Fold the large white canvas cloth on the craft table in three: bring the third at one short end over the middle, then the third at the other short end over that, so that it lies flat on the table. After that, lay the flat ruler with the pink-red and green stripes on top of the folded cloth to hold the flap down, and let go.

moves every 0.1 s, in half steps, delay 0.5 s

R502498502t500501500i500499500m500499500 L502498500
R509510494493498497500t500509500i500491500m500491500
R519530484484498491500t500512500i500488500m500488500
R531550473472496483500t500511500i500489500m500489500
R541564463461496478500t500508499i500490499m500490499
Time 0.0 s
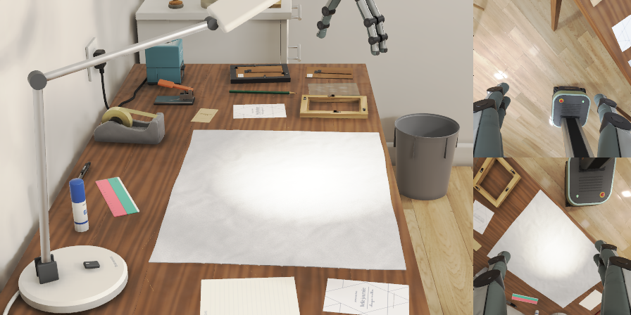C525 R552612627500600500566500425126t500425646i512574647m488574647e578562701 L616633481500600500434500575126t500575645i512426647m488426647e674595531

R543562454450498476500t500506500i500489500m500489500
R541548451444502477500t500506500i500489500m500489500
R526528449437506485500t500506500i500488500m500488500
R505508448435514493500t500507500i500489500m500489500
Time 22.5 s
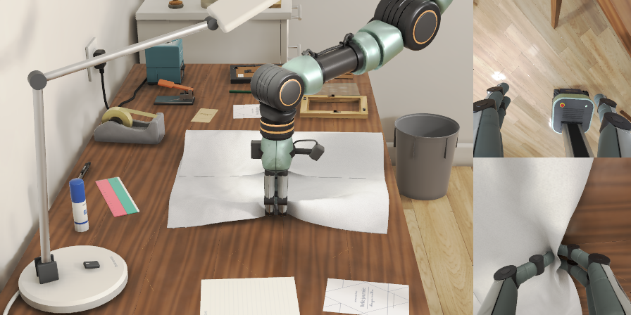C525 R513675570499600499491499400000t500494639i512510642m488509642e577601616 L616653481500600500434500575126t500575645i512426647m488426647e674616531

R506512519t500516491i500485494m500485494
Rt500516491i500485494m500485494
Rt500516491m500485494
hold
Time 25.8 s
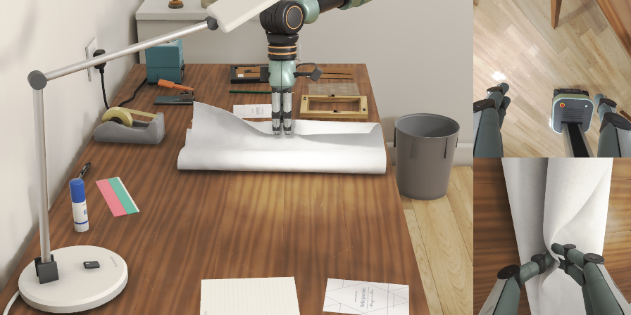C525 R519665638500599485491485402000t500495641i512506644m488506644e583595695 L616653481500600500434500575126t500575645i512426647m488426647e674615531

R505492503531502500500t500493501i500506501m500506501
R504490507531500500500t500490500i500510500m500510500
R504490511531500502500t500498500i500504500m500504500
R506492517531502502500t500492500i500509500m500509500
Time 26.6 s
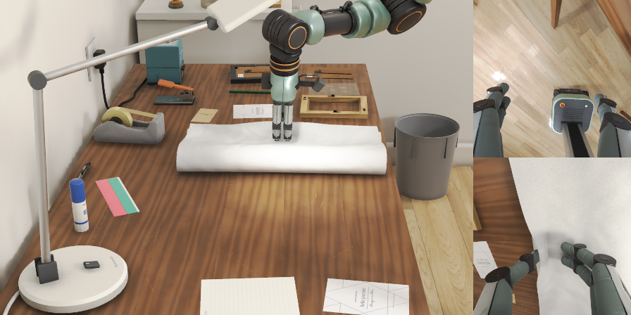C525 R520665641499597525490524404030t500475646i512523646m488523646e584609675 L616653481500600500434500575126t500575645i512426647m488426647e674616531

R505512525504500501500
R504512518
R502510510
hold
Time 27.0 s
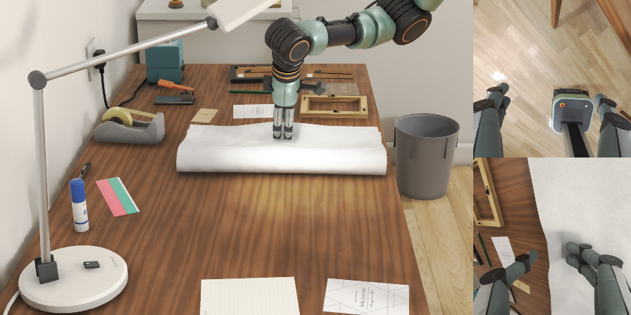C525 R521665646499590543489543410045t500468646i512531646m488531647e586613668 L616653481500600500434500575126t500575645i512426647m488426647e674616531

R502500502
hold
hold
hold
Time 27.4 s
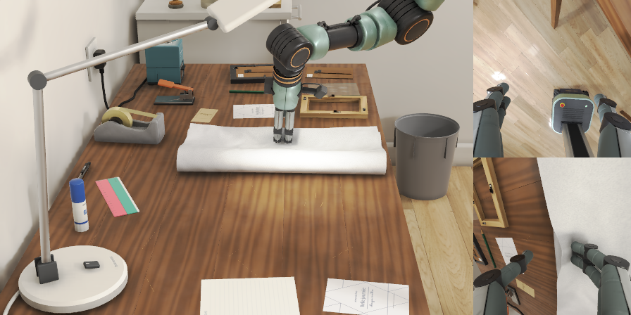C525 R521667650499589546488546412059t500461646i512537646m488537647e587613669 L616653481500600500434500575126t500575645i512426647m488426647e674616531

hold
R502498498
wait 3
R502488502498500500500
R502476502497500503500t500496500i500504500m500504500
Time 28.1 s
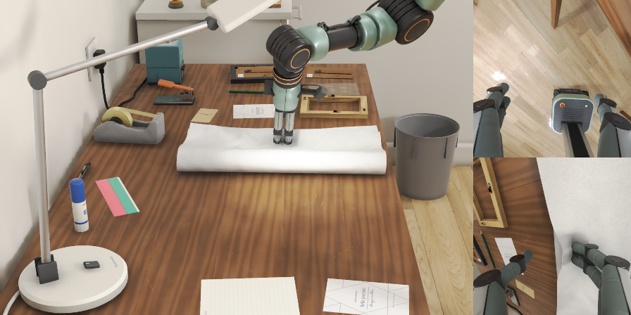C525 R521668651499589546488546412059t500461646i512538646m488538646e587613670 L616653481500600500434500575126t500575645i512426647m488426647e674616531

R503464503493500506500t500487500i500513500m500513500
R501456506488500511500t500480500i500520500m500520500
R499450506484500514500t500474500i500525500m500523500
R499446504483502514500t500475500i500525500m500525500
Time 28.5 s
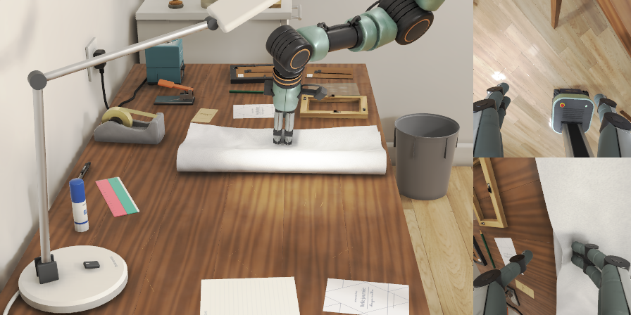C525 R521668650499589546488545412059t500461646i512538646m488538646e587613669 L616653481500600500434500575126t500575645i512426647m488426647e674616531

R492450493482514512500t500484500
R484456481481526508500t500493499
R472474465481542506500t500498499
R463492453478558505500
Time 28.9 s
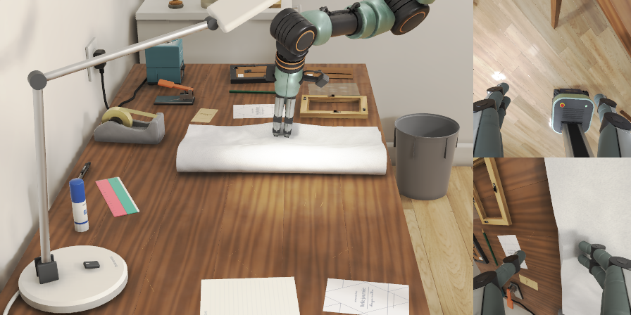C525 R521660651493592540486539409090t500446646i512553647m488553647e586610677 L616653481500600500434500575126t500575645i512426647m488426647e674616531

R460500445480566502500
R460500445484566501500
R460500445484566503500
R462500445485566505500
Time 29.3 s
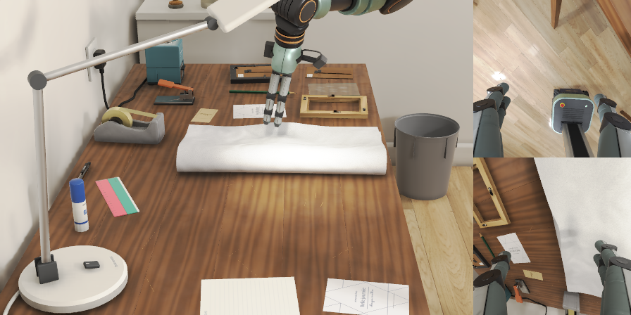C525 R518650648490595528471525408126t500426646i512574647m488574647e582601687 L616653481500600500434500575126t500575645i512426647m488426647e674616531

R462500445487566505500
R461502443489568504500
R462502445487566507500
R462506447486566509500
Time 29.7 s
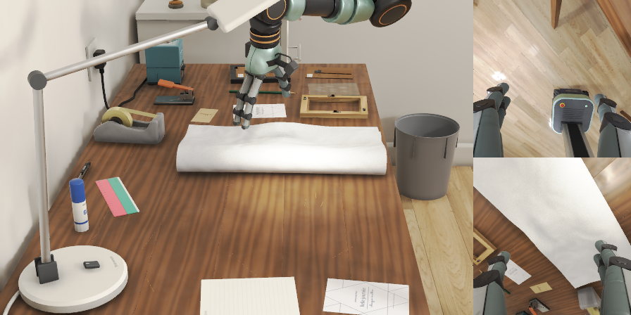C525 R509651636500599517430512430126t500425645i512574647m488574647e576604672 L616653481500600500434500575126t500575645i512426647m488426647e674616531

R471534459490554508500
R479564468495542507500
R490586482499524504500
R496588493
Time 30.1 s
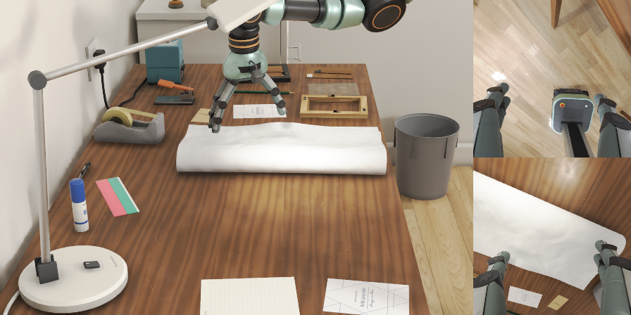C525 R500652624503600507404505472126t500425645i512574647m488574647e570602657 L616653481500600500434500575126t500575645i512426647m488426647e674616531

R502562500
R504536501
R503514503
R503500503
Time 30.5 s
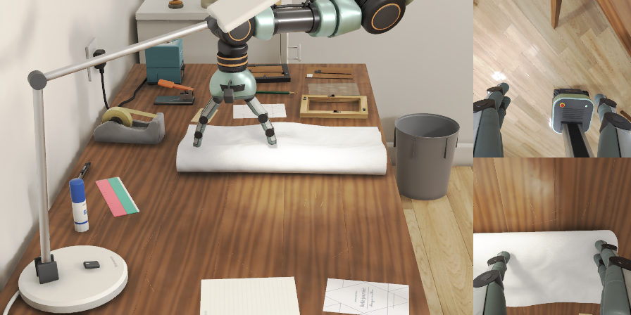C525 R494662615500600500400500508126t500425645i512574647m488574647e567600648 L616653481500600500434500575126t500575645i512426647m488426647e674616531

R502484502t500501501
R502464502
R505440503
R513428501
